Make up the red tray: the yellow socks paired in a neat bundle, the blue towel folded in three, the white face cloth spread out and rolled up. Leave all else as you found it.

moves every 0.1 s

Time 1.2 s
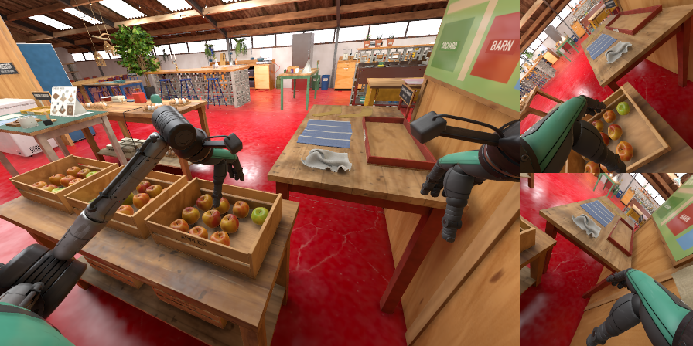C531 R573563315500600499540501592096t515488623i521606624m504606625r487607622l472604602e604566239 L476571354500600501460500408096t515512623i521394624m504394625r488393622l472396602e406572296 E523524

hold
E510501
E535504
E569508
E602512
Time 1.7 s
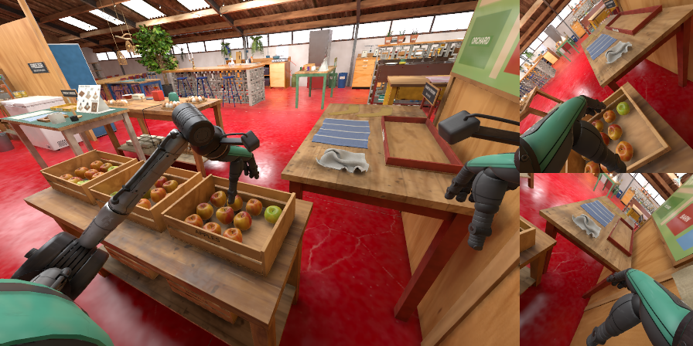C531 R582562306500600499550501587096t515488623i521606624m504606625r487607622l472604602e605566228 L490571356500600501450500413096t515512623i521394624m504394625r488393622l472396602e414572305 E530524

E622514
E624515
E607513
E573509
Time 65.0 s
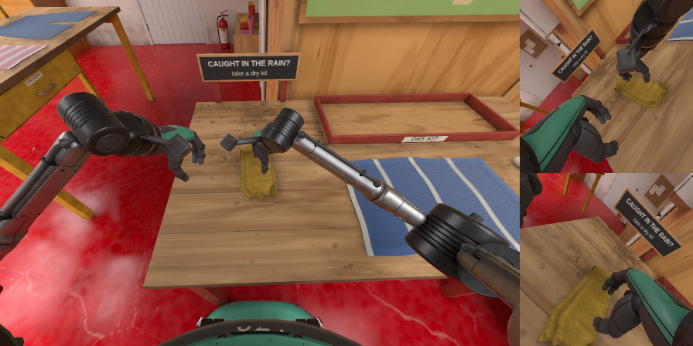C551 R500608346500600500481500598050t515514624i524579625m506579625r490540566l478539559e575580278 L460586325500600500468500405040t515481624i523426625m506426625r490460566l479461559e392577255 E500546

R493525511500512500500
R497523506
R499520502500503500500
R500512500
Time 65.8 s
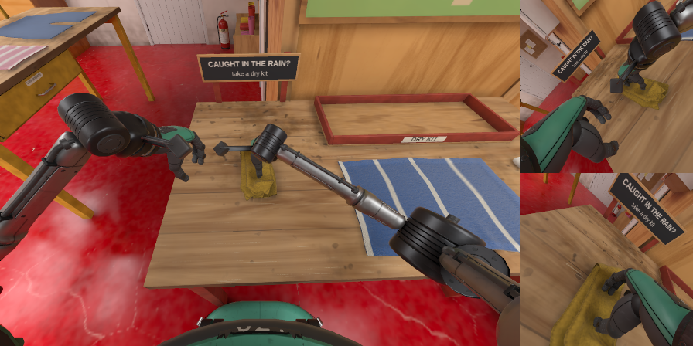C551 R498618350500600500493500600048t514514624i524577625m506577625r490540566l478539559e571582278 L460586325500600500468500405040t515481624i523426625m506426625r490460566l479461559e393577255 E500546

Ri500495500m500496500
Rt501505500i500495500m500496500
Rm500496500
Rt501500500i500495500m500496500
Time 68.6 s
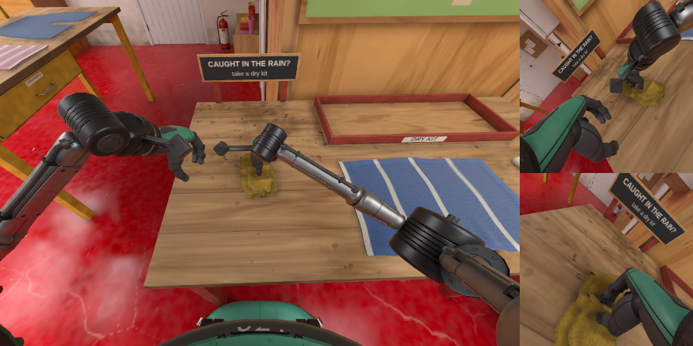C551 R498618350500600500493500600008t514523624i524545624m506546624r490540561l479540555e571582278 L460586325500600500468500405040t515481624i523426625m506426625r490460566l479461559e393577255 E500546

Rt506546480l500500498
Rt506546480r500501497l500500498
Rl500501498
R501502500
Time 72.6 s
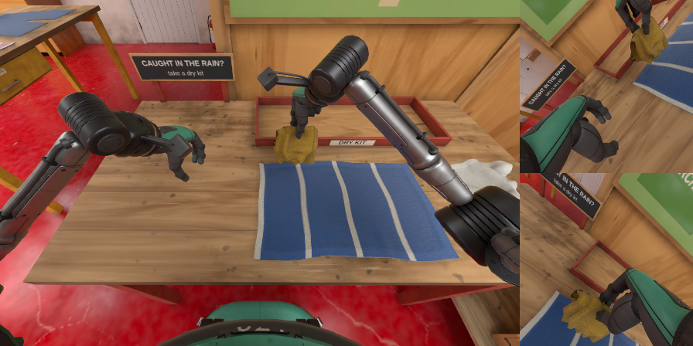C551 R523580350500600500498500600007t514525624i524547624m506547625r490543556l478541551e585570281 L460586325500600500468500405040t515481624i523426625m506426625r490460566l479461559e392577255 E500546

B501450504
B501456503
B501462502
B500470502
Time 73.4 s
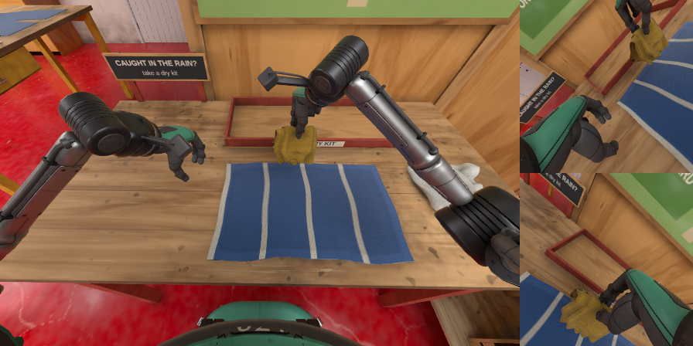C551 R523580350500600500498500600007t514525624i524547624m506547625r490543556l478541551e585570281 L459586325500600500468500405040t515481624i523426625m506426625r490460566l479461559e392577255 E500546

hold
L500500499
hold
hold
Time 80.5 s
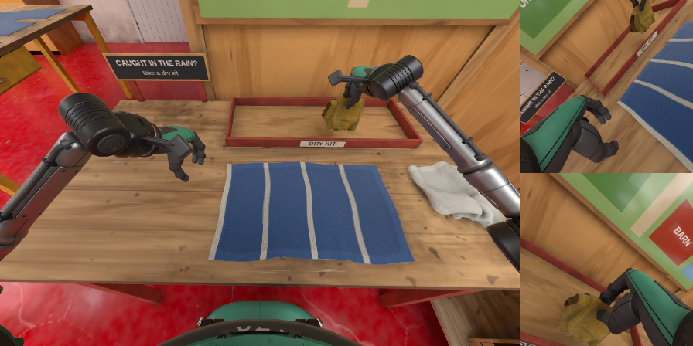C551 R566581385506593537513462592007t513526624i524547625m506548626r490543556l478541551e599568272 L460586325500600500468500405040t515481624i523426625m506426625r490460566l479461559e393577254 E500546

R527510544511502499500
R524511547511501499500
R521513548510500498500
R518514544509500498500
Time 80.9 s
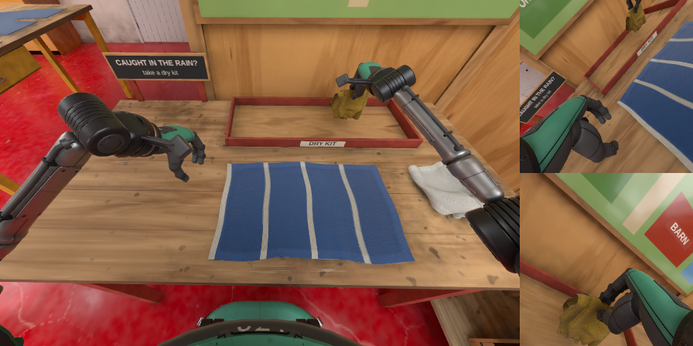C551 R577585404508587549514450585007t513526624i524547625m506549627r490543556l478541551e593567278 L460586325500600500468500405040t515481624i523426625m506426625r490460566l479461559e393577254 E500546

R516515538508500499500
R513517528507500499500
R511518519506500499500
R507520508t507544480
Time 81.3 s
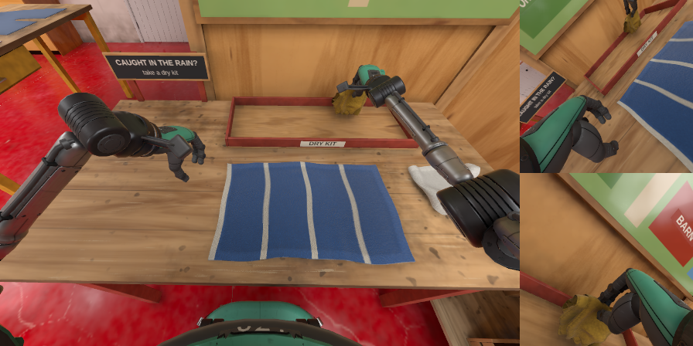C552 R584592417510582557513442581006t513526624i524547625m506549627r490543556l478541551e584565285 L460586325500600500468500405040t515481624i523426625m506426625r490460566l479461559e393577254 E500546

R505521498501500500500
R502523488499500500500
R501523482498500500500
R500524477497500501500
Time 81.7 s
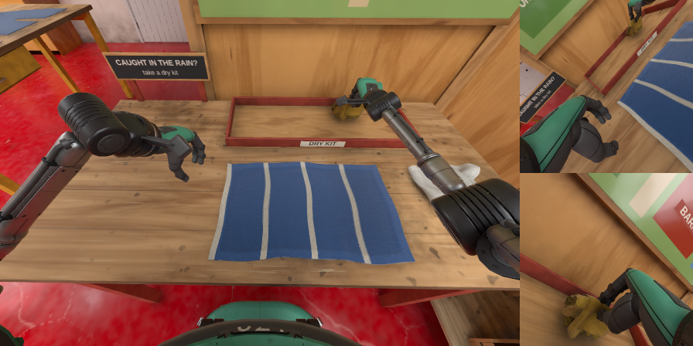C552 R585601414510582556513443581006t513527624i524547625m507549627r490543556l478541551e584569282 L460586325500600500468500405040t515481624i523426625m506426625r490460566l479461559e393577254 E500546

R500523476497500501500
R500519477
R499514479499500500500e512511482
R500508487
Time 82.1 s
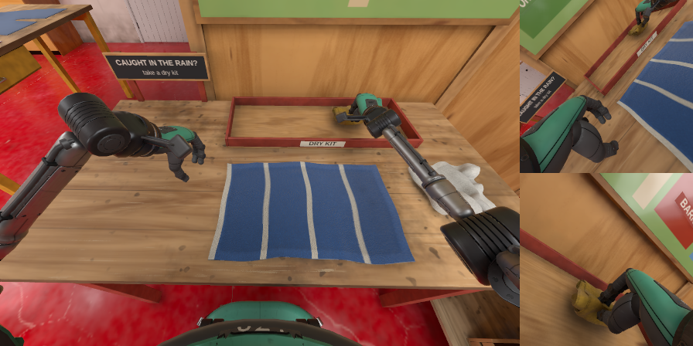C551 R585610404509584554514445583006t513527624i524547625m507549627r490543556l478541551e589576274 L460586325500600500468500405040t515481624i523426625m506426625r490460566l479461559e393577254 E500546

hold
R499500500
R499500500
hold
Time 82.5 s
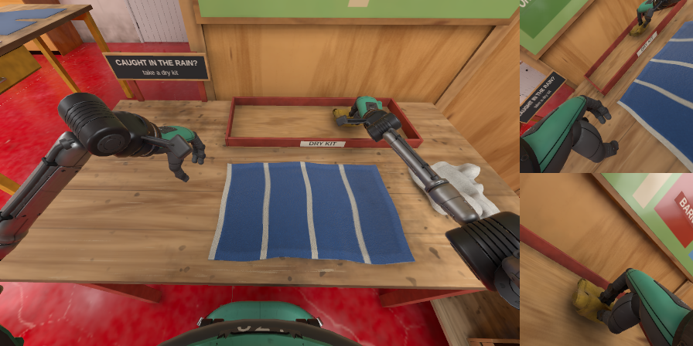C552 R585610403509584554514445583006t513527624i524547625m507549627r490543556l478541551e590576273 L460586325500600500468500405040t515481624i523426625m506426625r490460566l479461559e393577254 E500546

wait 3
Rt506540483i494484492m497481487r500500501l500500501
Rt504523493i499500499m499499495r500500503l501499503
Rt502501500i501520502m500519500r500496506l501498507
Rt502492501i500523501m500521499r500497508l500499504
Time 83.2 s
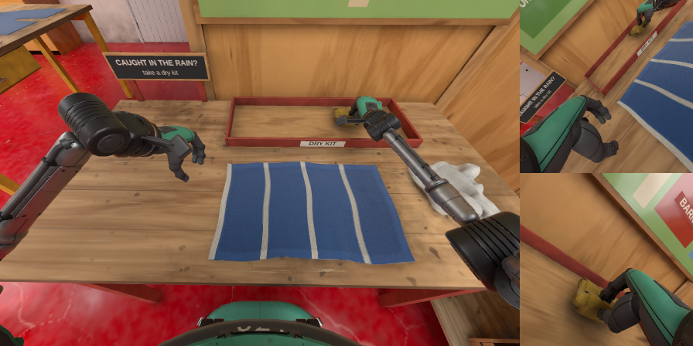C551 R585610403509584554514445583011t514530623i525555626m506557626r490542559l479540554e590576273 L460586325500600500468500405040t515481624i523426625m506426625r490460566l479461559e393577254 E500546

Rt501487501i498518498m500521498l500499502
Ri498513498m500512498r500501503l500500502
Rt500496500i500505499m500504500r500500502
Rt500501500m500499501
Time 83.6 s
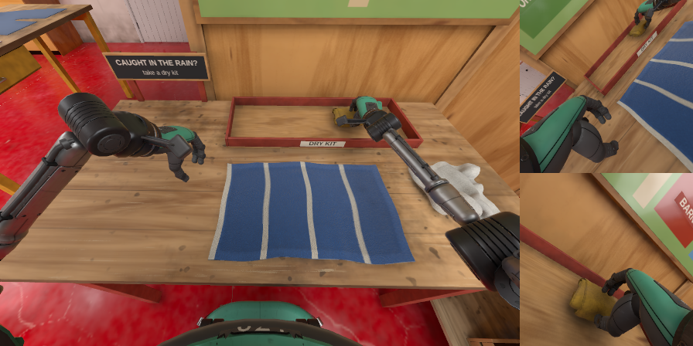C551 R585610403509584554514445583043t515518624i523575625m507576625r490540565l478540558e590576273 L460586325500600500468500405040t515481624i523426625m506426625r490460566l479461559e393577254 E500546

R499491498499500500500t500501500l500500502
R497475494496500501500t500501500
R495463490495500501500
R494459488494500501500
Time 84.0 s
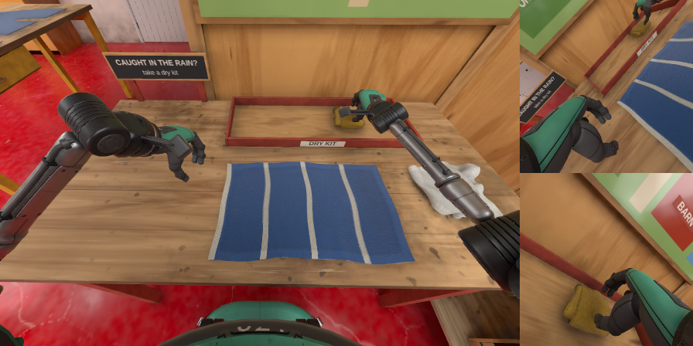C552 R583602400508586550514449585041t515519624i524575625m507574625r490540566l478540560e594573272 L460586325500600500468500405040t515481624i523426625m506426625r490460566l479461559e393577254 E500546

R494469490495500501500
R497483495497500500500
hold
hold
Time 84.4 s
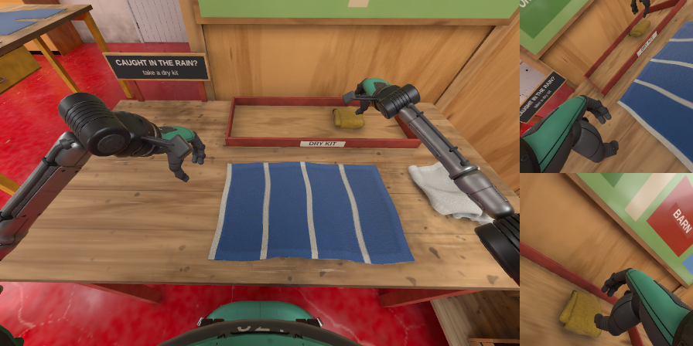C551 R582594398508588546514453587040t515519624i524575625m507574625r490540566l478540560e597570272 L460586325500600500468500405040t515481624i523426625m506426625r490460566l479461559e393577254 E500546

hold
hold
hold
R500499500
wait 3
R491499482497503502500t500499500m500501500 L509501505500508500500t500501500i500499500m500499500
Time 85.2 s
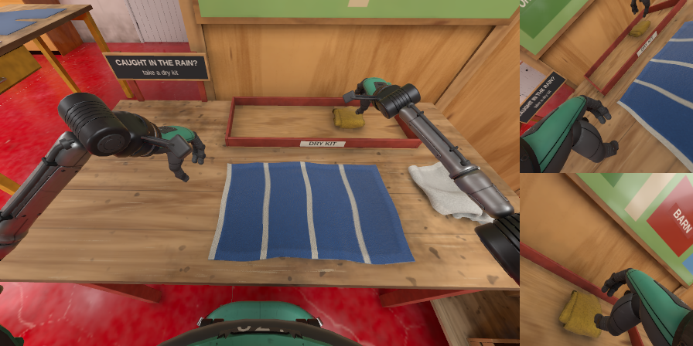C551 R582594398508588546514453587040t515519624i524575625m507574625r490540566l478540560e597570272 L460586325500600500468500405040t515481624i523426625m506426625r490460566l479461559e393577254 E500546

R482498465493506503500i500501501 L518503511500516500500t500502500m500498500
R477499455492507503500e510506482 L523504514500520500500i500499500
R477499455492507503500t500498500i500502500m500502500e509504485 L523504514500520500500t500502500i500498500
R476500455491507503500 L523504515501520499500m500499500
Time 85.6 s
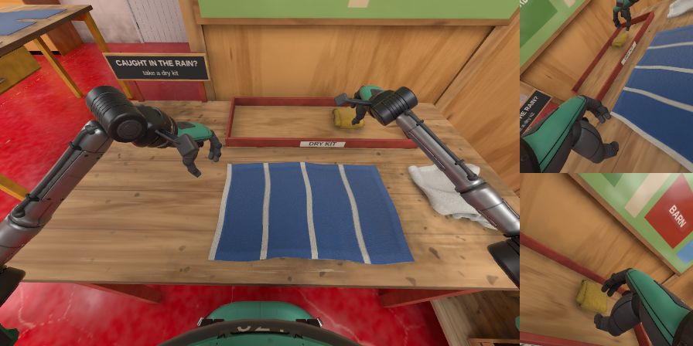C551 R574594382508592537524462589043t515518624i524576626m507576626r490540566l478540560e601573265 L468588330499600500445499416043t515482624i524424625m506424625r490460566l479461559e397578261 E500546

R476500455490507503500t500498500 L522505514500520499500m500499500
R476499455490507503500i500501500 L522504514500520499500t500501500
R476499455491507503500t500499500i500501500m500501500 L522504514500520500500t500502500i500499500m500498500
R476499455491508504500t500499500i500501500 L523504514501520500500m500499500
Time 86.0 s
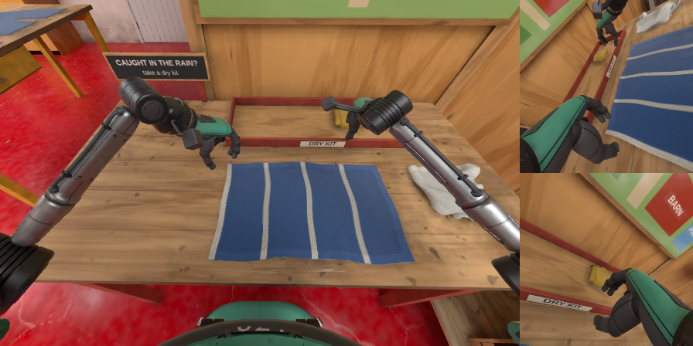C551 R564593363507596525535474590046t515516624i524577625m507577626r490540566l478540560e601576261 L477590336500600499424499436046t515484624i524423625m507423625r490460566l479461559e404578269 E500546

R477500455491508504500t500498500i500502500m500502500 L522504514501519499500i500498500m500498500
R477499455491507503500e496506498 L522504514500519499500t500501500
R477500454491507503500e494506500 L522505514500519500500t500501500i500498500
R476500455491508503500i500501500e490508501 L522505514501519500500t500501500
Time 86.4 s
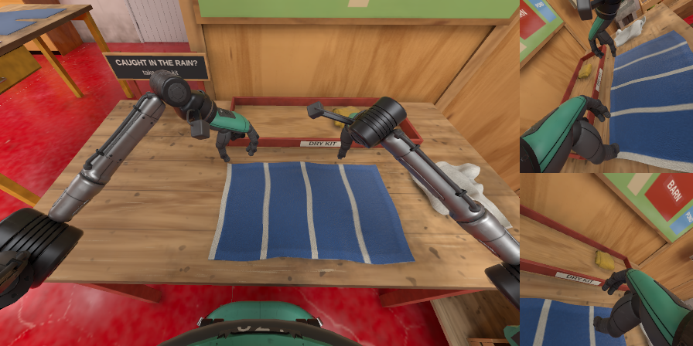C552 R555593344504599514545486588049t515515624i524579625m507579626r490540566l478540560e600578260 L487592342500600499409500459049t515485624i524421625m507421625r490460566l479461559e412576278 E500546

R475502457491508503500t500499500m500501500 L521505513501517500500t500501500m500499500
R477502464493507502500 L517504510500513500500t500501500
R478503472495506502500e495499509 L513505506500509500500
R479502476497506502500e518466525 L512505505500507499500
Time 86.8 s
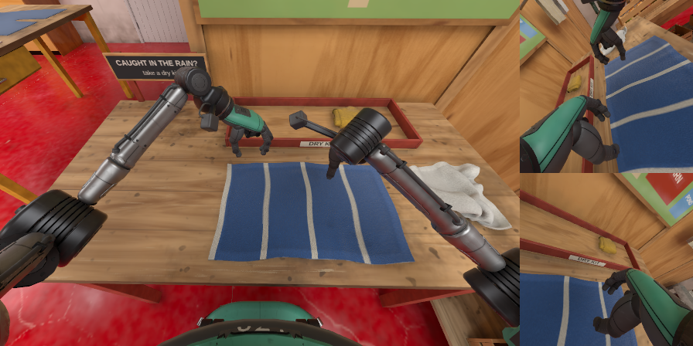C551 R545594329501600505554495584051t515514624i524579625m507580626r490540566l478540560e595581261 L494594346499600499402499479051t515486624i524420625m507420625r490460566l479461559e420574284 E500546

R480504476497507502500i500501500e528440537 L512505505501506499500
R481507475496508501500e520433540 L512506505500505500500
R479508473496509502500e503439539 L512507504500504500500
R474509471497511502500e487445540 L513508504500503500500
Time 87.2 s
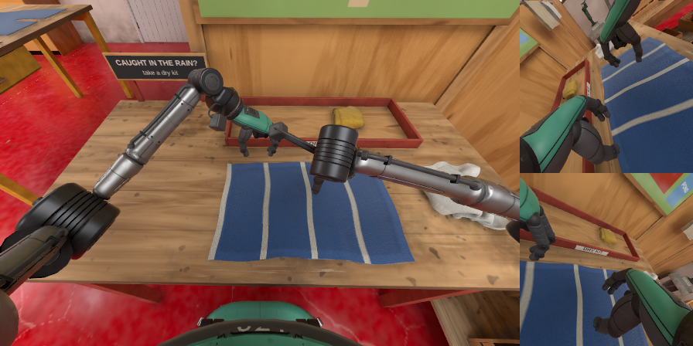C552 R536596318500600502563498578051t515514624i524580625m507580626r490540566l478540560e602557276 L499596348500600499401500486051t515486624i524420625m507420625r490460566l479461559e425573286 E500546

R466512466497514502500e468450545 L515511503501502500500
R461515463498516501500e451457545 L517512503
R460517462498517500500e440471539 L517515503500501500500
R459517462499517499500e435483531 L517513503
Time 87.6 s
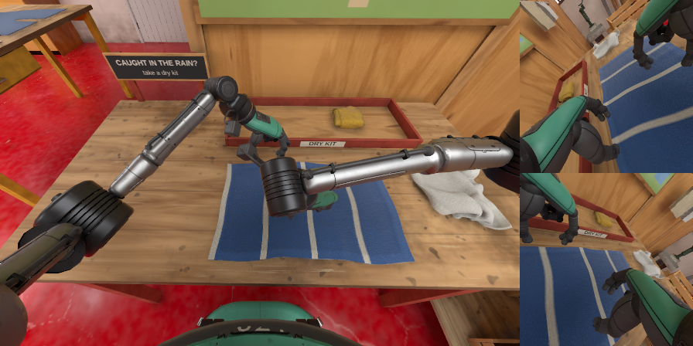C551 R522602304500600501578500563051t515514624i524580625m507580626r490540566l478540560e585541294 L506602349500600500401500489051t515486624i524420625m507420625r490460566l479461559e431574287 E500546

R458518462499517500500e434495522 L517514502
R465514470498513500500e448502512 L514511501
R480508484498507501500e473503505 L508506500
R494502495
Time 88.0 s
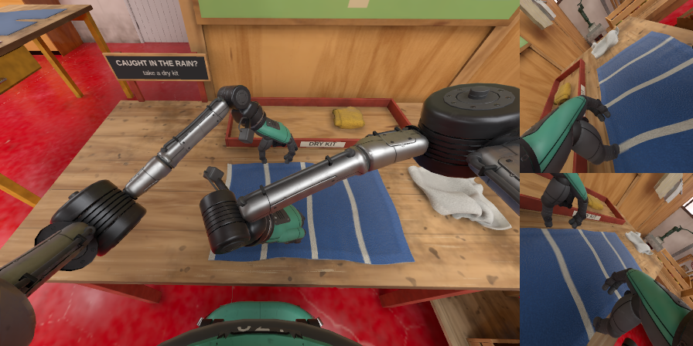C551 R509608293500600500588500548051t515514624i524580625m507580626r490540566l478540560e565540300 L512606350500600499401500489051t515486624i524420625m507420625r490460566l479461559e435574288 E500546

hold
hold
hold
hold
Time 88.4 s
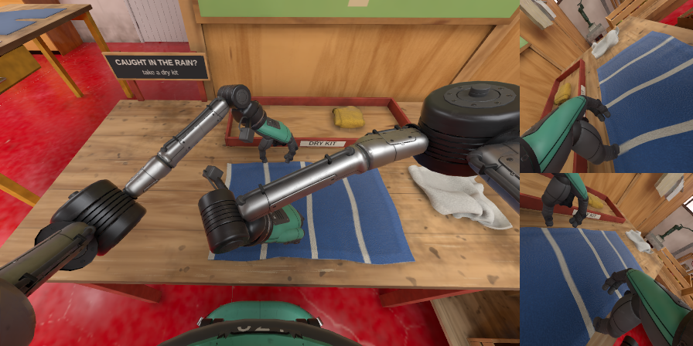C552 R508607293500600499588501548051t515514624i524580625m507580626r490540566l478540560e565540300 L512606350500600500401500489051t515486624i524420625m507420625r490460566l479461559e435574288 E500546

hold
hold
R500515499e499515497 L500515500
R500530499 L499529500
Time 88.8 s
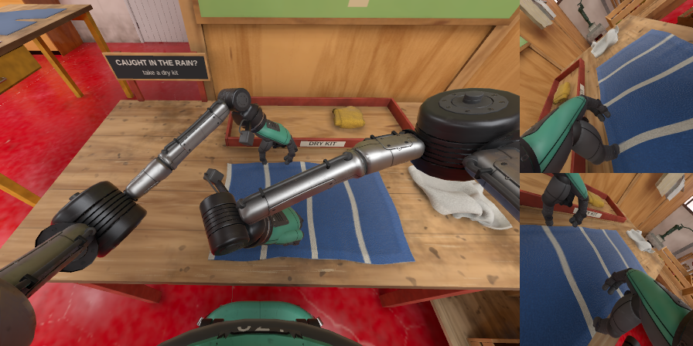C551 R508612292500600499588501548051t515514624i524580625m507580626r490540566l478540560e565542300 L512610350500600500401500489051t515486624i524420625m507420625r490460566l479461559e435575288 E500546

R500532499501500499500 L499532499
R500522500t500503500i500497500m500497500 L500522500t500497500i500503500m500503500
R500512500t500509500i500492500m500491500 L500512499t500491500i500508500m500509500
R500505501t500512500i500488500m500488500 L500504499t500488500i500512500m500512500
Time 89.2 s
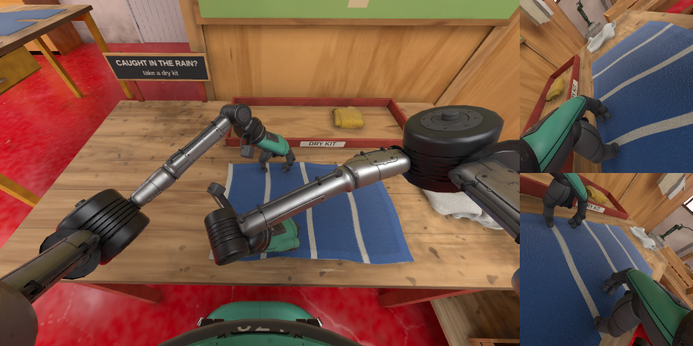C551 R508619293501600501588499548045t514516624i524576625m507576625r490540566l478540560e563548299 L512617350500600500401500489042t514482625i524425625m507425625r490460566l479461559e436577286 E500546

R500505502t501512500i500488500m500488500 Lt500488500i500512500m500512500
R501505504t501511500i500488500m500488500 Lt501489500i500512500m500512500
R501505504t501511500i500495500m500495500 Lt501491500i500505500m500505500
R501505503t501499500i500494500m500495500 Lt500495500i500505500m500505500
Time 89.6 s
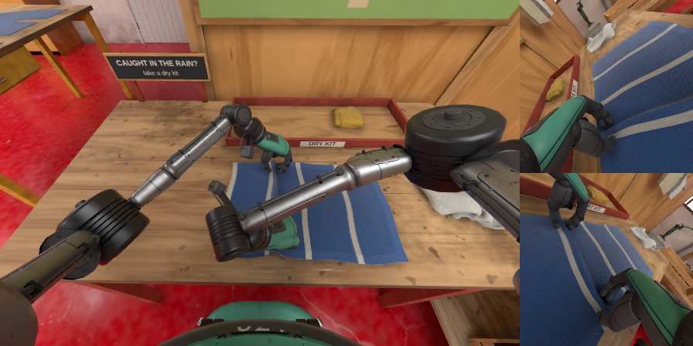C551 R508619294500600500588500548024t513525625i524564625m507564625r490540566l478540560e564547300 L512617350500600500401500489019t515471625i524437626m507436625r490460566l479461559e436577286 E500546

R500505503t502509498i499495499m499496499 Lt500500499i500501500m500501500
R501505504t504526492i498487496m499488496r500500498l501500498 L499504500t502484495i499509498m499509497r500500499l500500499
R500505504t506540483i497481493m499483492r500500497 Lt503470488i498516494m499515493r500500497l501500497
R500504503t505536482i497482493m499483492r500500497l501500497 Lt504467485i497518493m499516492
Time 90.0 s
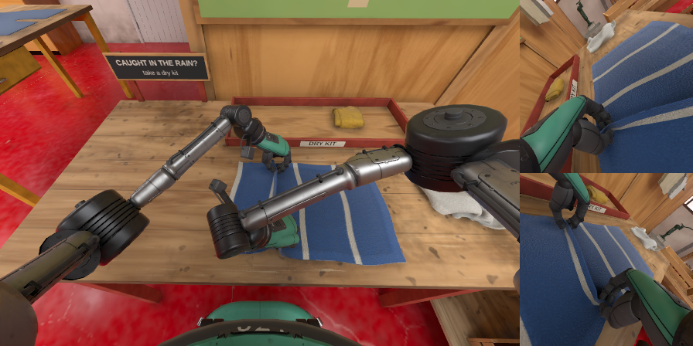C551 R508619295500600500588499548001t515540621i523556623m506555622r490540564l479540558e564547299 L512618350500600500401500489002t516460622i523443624m506443623r490460564l479461558e436578285 E500546

R500502502t504527486m499487494r500500497 Lt503478490i498512495m499511495r500500497l501499497
R500502503t504524488i498487495m500489495r500500497l500500498 Lt502484493i498509497m499509497r500500497l501500497
R500502503t504520491i499489496m501491496r500500497l500500498 Lt501488496i499507498m499507498l500500498
R500503504t503513495i500491498m501494498r500500497l500500498 L499502500t501493498i499506499m500505499r500500497l500500498
